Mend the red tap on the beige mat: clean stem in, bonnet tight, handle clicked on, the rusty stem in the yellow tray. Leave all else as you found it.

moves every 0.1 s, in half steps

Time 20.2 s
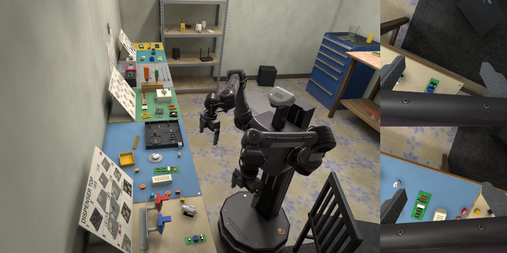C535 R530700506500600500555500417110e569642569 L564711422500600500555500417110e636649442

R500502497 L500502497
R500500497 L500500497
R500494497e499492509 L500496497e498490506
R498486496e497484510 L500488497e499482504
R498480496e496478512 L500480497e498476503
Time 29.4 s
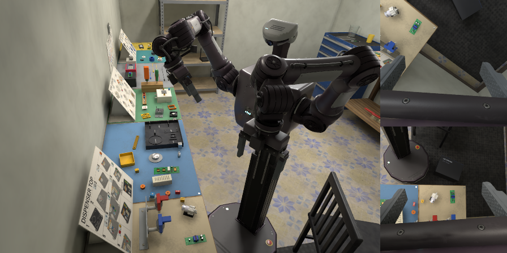C535 R508612453554583487524470408110e514563530 L552624378500600500569500428110e623562412

hold
R505508503498498503460 L501506506499504502470
R488530499486482510460 L487526511498524506500e492502497
R471556499473464520460 L472548519497546510500e503510485
R457574502464450531500e456538552 L458564532495566514500e504522466
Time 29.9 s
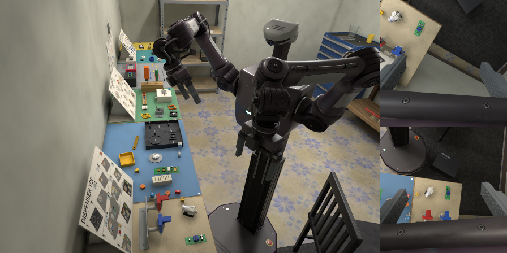C535 R505617455550586485539463416100e509566534 L549629381496600499555501416100e627563409

R450586504458440539460e451548551 L451576539490580517500e497536446
R447590506460434543469e453552545 L448578542486586520500e487546442
R447590506463432545500e458552542 L448580542484588518500e474548447
R447590506468430546500e462552539 L448580542480586518500e463540462
R444590507472430546500e466556537 L448580542477584518500
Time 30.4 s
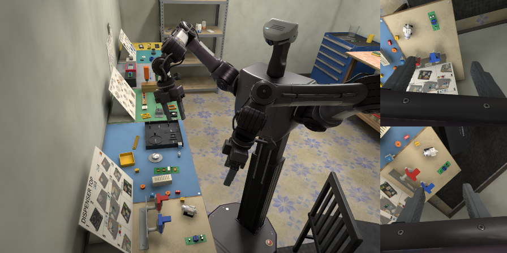C535 R489641456527593476591467473055e497579545 L533650393478597495478490403080e628575394

R444588507477430550500e467560536 L448578542474584516500
R444586507481430551500e467564533 L448578542470582515500
R444586507486428551500e470566532 L448580542467582516500
R444588507487428552500e475568531 L448582539465582515500
R445586505493428554500e477574533 L449580537461578514500e411520511
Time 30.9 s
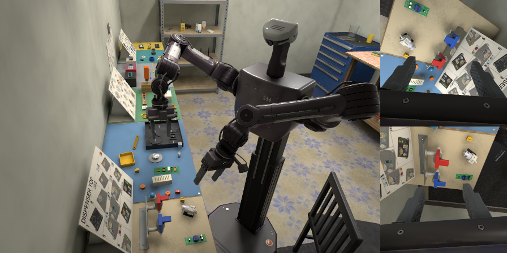C535 R473666458501595468590513541055e489595551 L518672405460591493420461454080e617580392

R445584505498430555500e482570529 L448580539458578514500e409538504
R442584506502430556500e488566528 L448580539455578512500e407562496
R444584507507430556500e490566527 L449580537452574513500e407568500
R444586507511432557500e491566526 L449580540449572513500e402560517
R444584507516434558500e497556522 L449578540446572511500e403562527
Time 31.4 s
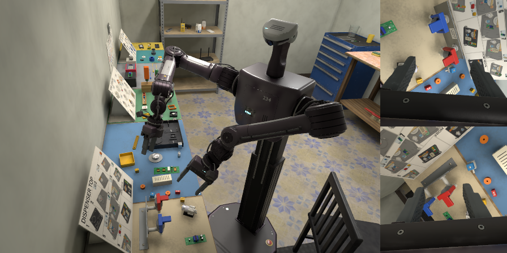C535 R456690459475590463529543586055e484611555 L502693416443582490421450535080e598594390

R443584508520436558500e499552519 L448580539443570511500e409570528
R443582508524436559500e498554516 L448580539440568512500e415582530
R443582508527438558500e499550512 L448578539439564510500e421594532
R447580506528442557500e498548506 L452576537439560510500e431598535
R457566506527454548500e499540502 L461562531448548507500e445584537
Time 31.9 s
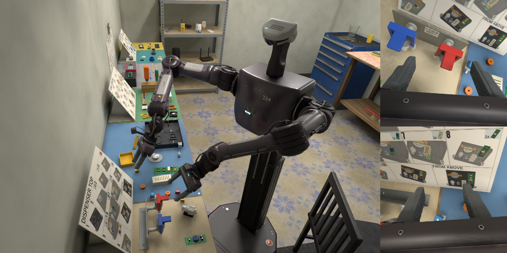C535 R440713462451578461456517588055e483623555 L486714428429569487467483593080e582615394

R470546504522468535500e500534503 L475546521462534505500e459564534
R487522501511484520500 L489524509478518504500e473542525
R500506500
hold
hold
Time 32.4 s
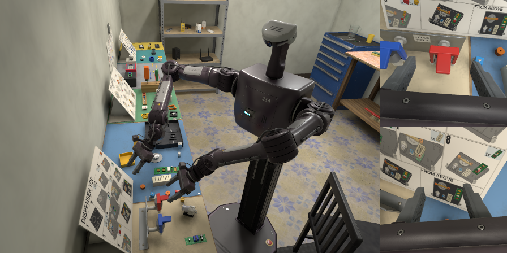C535 R435719463444573461442500582055e483628555 L482720431426565486482500598080e578623396

hold
hold
L504504498
R504500501 L507504497
hold
